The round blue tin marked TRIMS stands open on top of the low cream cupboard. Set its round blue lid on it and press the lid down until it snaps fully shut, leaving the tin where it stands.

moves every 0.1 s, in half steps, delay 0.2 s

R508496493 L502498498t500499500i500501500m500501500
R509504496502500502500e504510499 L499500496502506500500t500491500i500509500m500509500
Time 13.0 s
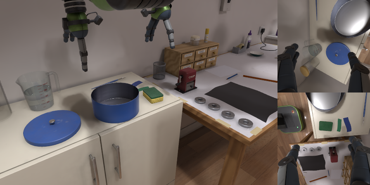C527 R520547446500600500442500582126t500425646i512574647m488574647e568461403 L446547410472588539551548428126t500575645i512426647m488426647e502494329

R513516499504500503500e514528491 L494502491505518503500t500488500i500512500m500512500
R520534502507500508500e525562487 L487506485511534506500t500489500i500511500m500511500
R525548507512500511500e537582481 L480510479514552511500t500489500i500511500m500511500
R530558512516500513500e549596471 L472514476517570516500t500489500i500511500m500511500
R534560513519500516500e556602465 L465516472516584520500t500489500i500511500m500511500
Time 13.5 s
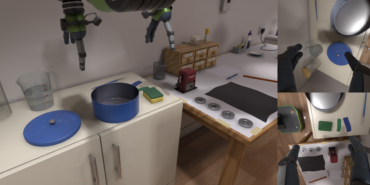C527 R521550447499600501442499582126t500425646i512574647m488574647e569465402 L445547409474587543545550426110t500564646i512437647m488437647e502495328

R538556514523500519500 L463520470514592523500t500489500i500511500m500511500
R543548511524500521500 L460520469511596527500t500489500i500511500m500511500
R545540508524502521500 L460522469506600530500t500489500i500511500m500511500
R551530502525502519500 L459520471502600531500t500489500i500511500m500511500
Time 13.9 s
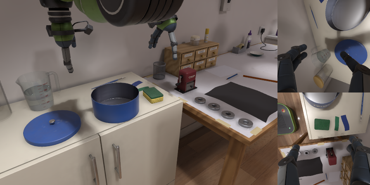C527 R525559449491599510443487581126t500425646i512574647m488574647e578481396 L440550406487581558510559420086t500552646i512449647m488449647e502499321

R554518497525500519500 L459520471497602534500t500489500i500512500m500512500
R559508494527500518500 L461518471492600537500t500488500i500512500m500512500
R562498486527500518500 L461518471487600540500t500488500i500512500m500512500
R565488481527500518500 L461518471483600541500t500493498i500505499m500505499
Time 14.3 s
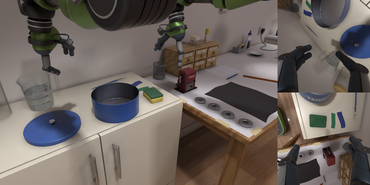C527 R532564451481596522446471579126t500425646i512574647m488574647e589497387 L434553402507579561460559429060t500539646i512462647m488462647e499499318

R571476474529502518500 L463518474476600544500t500478493i500517496m500517496
R574466469529502518500 L462516476472598545500t500492498i500506499m500506499
R575456463529500518500 L464516476467598548500t500481494i500516496m500516496
R577446457529500518500 L464518476465596550500t500509504i500495502m500495502
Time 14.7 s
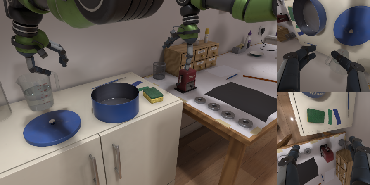C527 R541563449472589535449455573126t500425646i512574647m488574647e602508375 L428557398519586548419542458036t500526644i512473646m488473646e495497319

R577440455527500516500 L468516479463590549500
R573438454526502514500 L470516479463582548500t500513504
R562442460522502511500 L475512482467568542500
R550452466518502510500 L481510484473552533500
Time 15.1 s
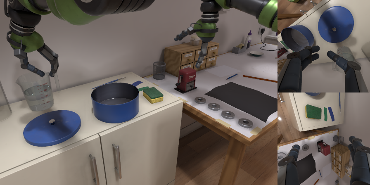C527 R552556444464580548454440566126t500425646i512574647m488574647e615516360 L422560394515596523401515500026t500521644i512479646m488479646e494495321

R534464476 L488506489481536523500
R519478486507500504500 L495504495489520514500
L498500498
hold
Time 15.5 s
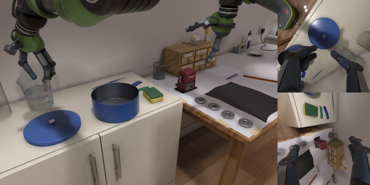C527 R560548439460573556458431559126t500425646i512574647m488574647e623518349 L418562391500600505405499531035t500527645i512475647m488475647e495495322

hold
hold
hold
hold
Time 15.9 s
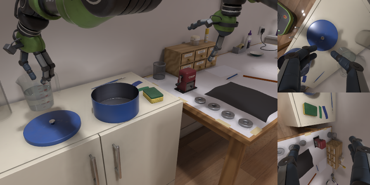C527 R561547438460571557459430558126t500425646i512574647m488574647e624518348 L418562391497600502406497535036t500527645i512474647m488474647e496496322

hold
R503498496 L505496495
hold
hold
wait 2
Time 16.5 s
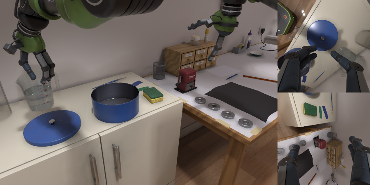C527 R561547438460571557459430558126t500425646i512574647m488574647e624518348 L418562391497600503406497534036t500527645i512474647m488474647e496496321

R502500498
R502508498e497506504 L502506498e495502505
R502520498e497520504 L502518498e495514505
R502538498e497536504 L502536498e495530505
R502554498e500548502 L500554498e495542505
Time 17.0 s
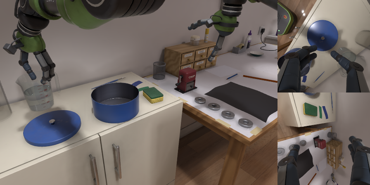C527 R561547438460571557459430558126t500425646i512574647m488574647e624519348 L418562391497600503406497534036t500527645i512474647m488474647e496496321

R502564498e500554502 L500564498e495548505
R502564498e500556502 L500562498e495550505
R500560498e497556504 L502558498e497552505
R500556498e497556504 L502554498500500500500e497552504
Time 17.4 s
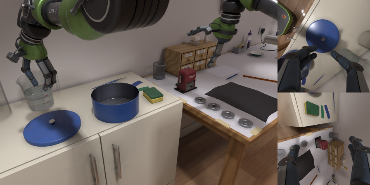C527 R561554438460571557459430558126t500425646i512574647m488574647e625524348 L418569391497600502406497534036t500527645i512474647m488474647e496502321

R500556498e497558504 L502554498e497554504
R502556498e497558504 L502556498e497554504
R502554500e497558504 L502554498e497556504
R502554500e497558504 L502554498e497554504
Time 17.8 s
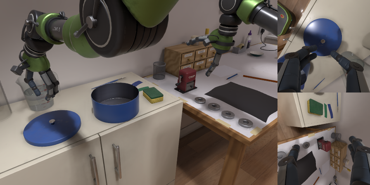C527 R561563438460572557459430558126t500425646i512574647m488574647e625533348 L418578390498600502406497534036t500527645i512474647m488474647e496510321

R502556500e497558504 L502554498e497554504
R502552498e497558505 L502550498e497556504
R502540498e497554505 L502538498e500552502
hold
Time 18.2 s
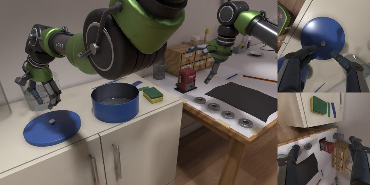C527 R561572438460571557459430558126t500425646i512574647m488574647e625542348 L418587391498600502406497534036t500527645i512474647m488474647e496519322

hold
hold
hold
L502526498
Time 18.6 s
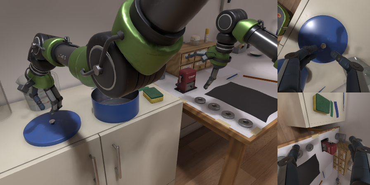C527 R561577438460571557459430558126t500425646i512574647m488574647e624548348 L418592391498600502406497534036t500527645i512474647m488474647e496526321

L500548498
R500500498 L500568498
L500570498
L503560496
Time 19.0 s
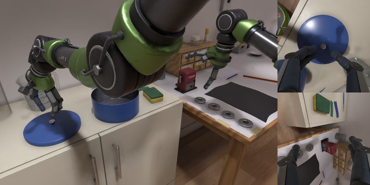C527 R561577438460571557459430558126t500425646i512574647m488574647e624549348 L418594391498600502406497534036t500527645i512474647m488474647e496526322

L503544496
L504524499
L502512498
hold
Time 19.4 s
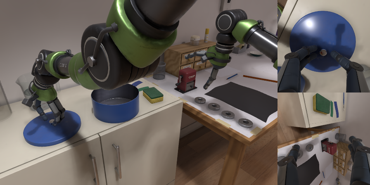C527 R561577438460571557459430558126t500425646i512574647m488574647e624549348 L418604391498600502406497534036t500527645i512474647m488474647e494523324

hold
hold
L503502496
hold
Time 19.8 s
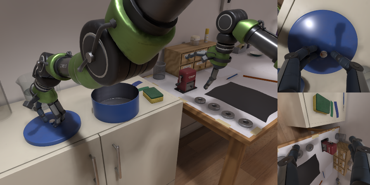C527 R561577438460571557459430558126t500425646i512574647m488574647e624549348 L418606391498600502406497534035t500527645i512475646m488475647e493522325

hold
Lm500499500
Lt500496500i500503500m500504500
Lt500495500i500504500m500505500
Li500504500
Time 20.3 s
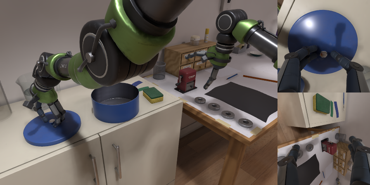C527 R561577438460571557459430558126t500425646i512574647m488574647e624549348 L418606391498600502406497535035t500527645i512475646m488475647e493522324

Lt500495500i500504500m500505500
Lt500495500i500504500m500505500
Lt500501500
Lt500501500i500504501m500505500
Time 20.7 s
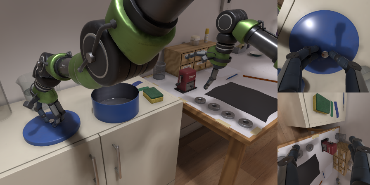C527 R561577438460571557459430558126t500425646i512574647m488574647e624549348 L418606391498600502406497534026t500522645i512479646m488479646e493522324

Li500504501m500505500
Li500504500m500505500
Li500505500m500505500
Li500505500m500505500
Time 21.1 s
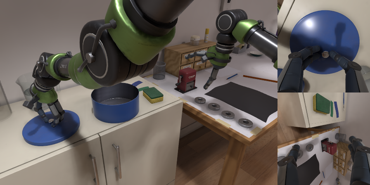C527 R561577438460571557459430558126t500425646i512574647m488574647e624549348 L418606391498600502406497534024t500523646i512482647m488483647e493522324

Li500505500m500505500
Li500505500m500505500
Li500506500m500505500
Lm500505500
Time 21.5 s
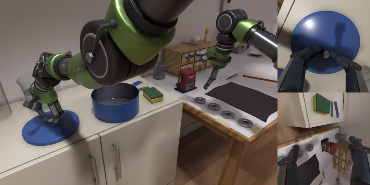C527 R561577438460571557459430558126t500425646i512574647m488574647e624549348 L418606391498600502406497534021t500525646i512485647m488489647e493522324

Li500506500m500505500
Li500506499m500501499
Li500506499m500500499
Lt500494498i500502499m500505498
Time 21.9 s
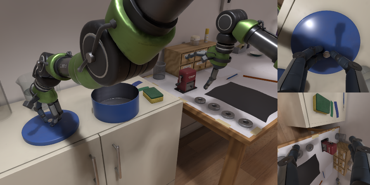C527 R561577438460571557459430558126t500425646i512574647m488574647e624549348 L418606391497600502406497534017t500525646i512489647m488493647e493522324

Lt500487495i500505497m500511496
Lt500480492i500509495m500516493
Lt500480492i500512494m500517492
L503498496
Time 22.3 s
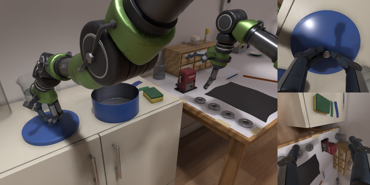C527 R561577438460571557459430558126t500425646i512574647m488574647e624549348 L418606391497600502406497534014t500524646i512494646m488493647e493522324

L503488496i500508496m500518492
L502472498i500507497
L504448501
L506424501
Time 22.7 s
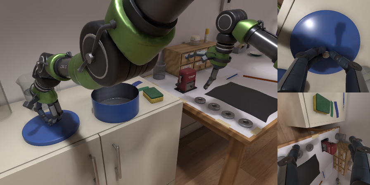C527 R561577438460571557459430558126t500425646i512574647m488574647e624549348 L418606390498600502406497534010t500522645i512498644m488493646e493522324

L515400505500506500500t500482494m500517492
L528382512500514500500
L550382523500520500500
L573392534500522500500
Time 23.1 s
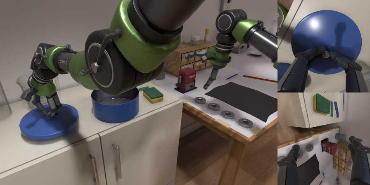C527 R561577438460572557459430558126t500425646i512574647m488574647e624549348 L419597391498600502406497535010t500522644i512497644m488493647e496526322

L595418544500522500500
L611444554500522500500
L620470560500524500500
L626486563500524500500
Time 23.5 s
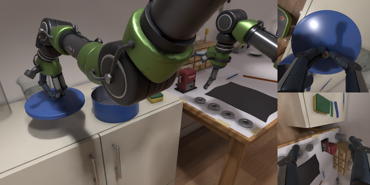C527 R561577438460571557459430558126t500425646i512574647m488574647e624549348 L427580395498600503410497544010t500522645i512497644m488493647e501530321

L628494564500524500500
L628496564500522498500
L628498564500522498500
L626500563500522498500
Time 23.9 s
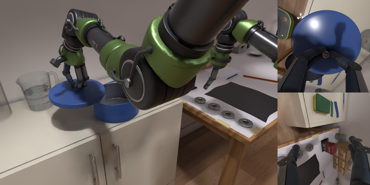C527 R561577438460571557459430558126t500425646i512574647m488574647e624549348 L445577405498600503417496555010t500522645i512497644m488493647e509532322

L617504557500520500500
L604510550500518500500
L578516537t500483494i500508495
L556518526
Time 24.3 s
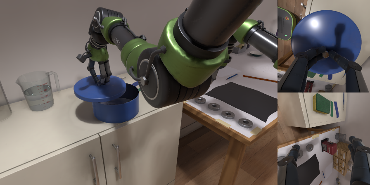C527 R561577438460571557459430558126t500425646i512574647m488574647e624549348 L464577415498600503423497564010t500522645i512497644m488493647e516533324

L532514515
hold
hold
hold
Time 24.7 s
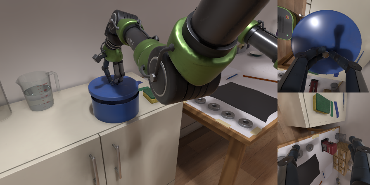C527 R561577438460571557459430558126t500425646i512574647m488574647e624549348 L475580420498600503427497568009t500522645i512497644m488493647e520533326

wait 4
L498498498
Li500508497m500518491
hold
hold
hold
L500500498498500498500
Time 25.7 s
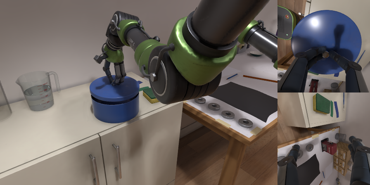C527 R561577438460571557459430558126t500425646i512574647m488574647e624549348 L475580420499600503427497568009t500522645i512497644m488493647e520533326

L498502498497500495500
L498502498495500493500
L499504496496500491500i500508496m500519490
L499506496
L499510496
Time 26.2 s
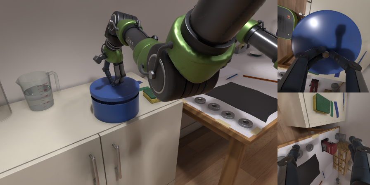C527 R561577438460571557459430558126t500425646i512574647m488574647e624549348 L475581420501600501427500568009t500522645i512497644m488493647e519532327

L498512498
L500514498
L500514498
L500514498
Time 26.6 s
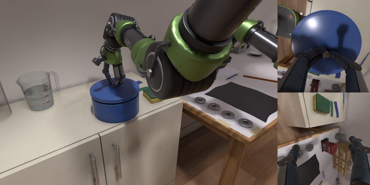C527 R561577438460571557459430558126t500425646i512574647m488574647e624549348 L475583420503600500427502568009t500522645i512497644m488493647e519532328

L500514498
L500514498
L500514498
L500514498
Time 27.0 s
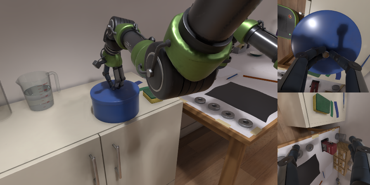C527 R561577438460571557459430558126t500425646i512574647m488574647e624549348 L475585420503600500427502568009t500522645i512497644m488493647e519532328

L500514498
L500514498t500484495m500520490
L500514498
L501516496
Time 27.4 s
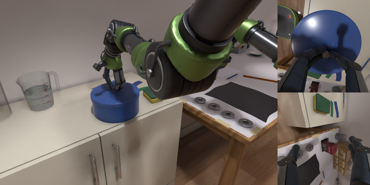C527 R561577438460571557459430558126t500425646i512574647m488574647e624549348 L475588420503600500427502568009t500522645i512497644m488493647e519532328

L501520496
L500524498
L498500500500500500500
L500500498t500482493m500517492
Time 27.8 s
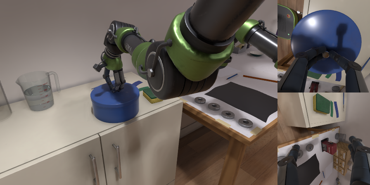C527 R561577437460571557459430558126t500425646i512574647m488574647e624548348 L475588420503600501427501568009t500522645i512497644m488493647e518532328

hold
hold
hold
hold
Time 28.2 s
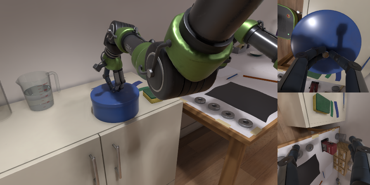C527 R561577438460572557459430558126t500425646i512574647m488574647e624549348 L474588421503600501427501568009t500521644i512497644m488493647e519532328

L503500496498500500500t500483494m500516493
L503502495t500492497i500504498m500508497
Lt500501500i500499500m500500501
Lt500502500i500498500m500498500
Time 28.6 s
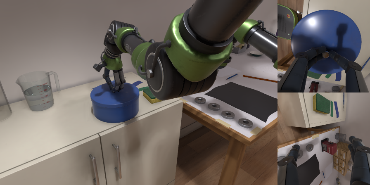C527 R561577438460571557459430558126t500425646i512574647m488574647e624549348 L475588420503600501427502568010t500522644i512497644m488493647e519532328

L501502496t500502500i500497500m500497500
Lt500503500i500496500m500495500
Lt500509500i500484501m500485500
L500500498t500521501i500473502m500470499
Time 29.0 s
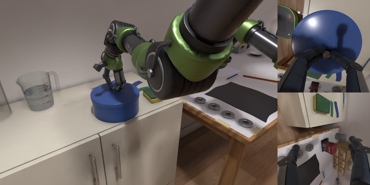C527 R561577438460571557459430558126t500425646i512574647m488574647e624549348 L475588420503600501427502568014t500524644i512495644m488492647e519532328

Lt500532500i500468502m500460497
Lt500532499m500467497
L498498498t500527498i500486501m500488500
L498484498t500516497m500502501
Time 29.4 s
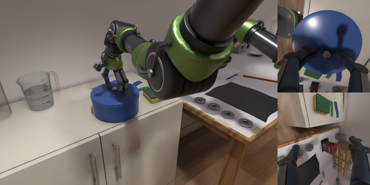C527 R561577438460571557459430558126t500425646i512574647m488574647e624549348 L475588420503600501427502568062t500545645i512469646m488462646e519532328

L500466498t500490501i500496500
L503436496t500484502m500505501
L506412491t500482503
L512390472t500495501i500502500m500503500
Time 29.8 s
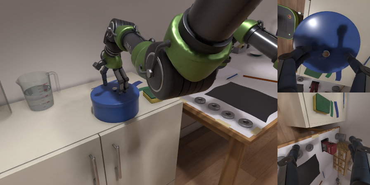C527 R561577438460572557459430558126t500425646i512574647m488574647e624549348 L475586420503600500427502568083t500558644i512460647m488457646e519532328

L522382452t500490500i500508499m500509499
L532386425t500496500i500499500m500500501
L542396409t500496500m500498501
L539416410t500499500
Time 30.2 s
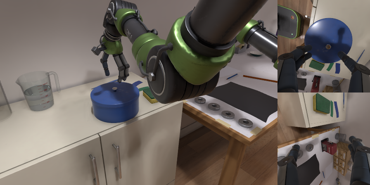C527 R561577438460572557459430558126t500425646i512574647m488574647e624549348 L476570416503600501427502568065t500545646i512463646m488463646e519533326

L534436425m500498500
L522460452
hold
hold
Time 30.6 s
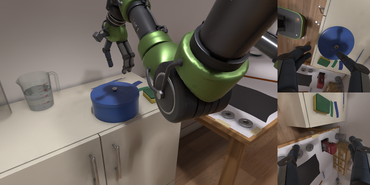C527 R561577438460571557459430558126t500425646i512574647m488574647e624549348 L482557404503600501427501568066t500542646i512459646m488459647e522538319

L501496494
hold
hold
hold
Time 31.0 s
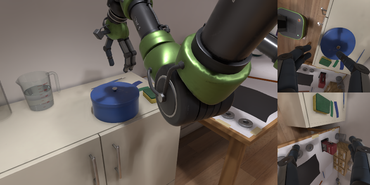C527 R561577438460572557459430558126t500425646i512574647m488574647e624549348 L483556402503600500427502568066t500542646i512459646m488459647e523538318

hold
hold
hold
hold
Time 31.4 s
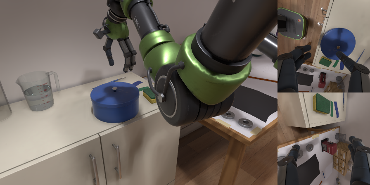C527 R561577438460571557459430558126t500425646i512574647m488574647e624549348 L483556402503600500427502568066t500542646i512459646m488459647e523538318

hold
hold
hold
hold
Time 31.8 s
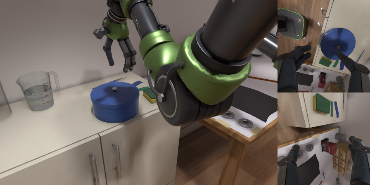C527 R561577438460571557459430558126t500425646i512574647m488574647e624549348 L483556402503600500427502568066t500542646i512459646m488459647e523538318

done
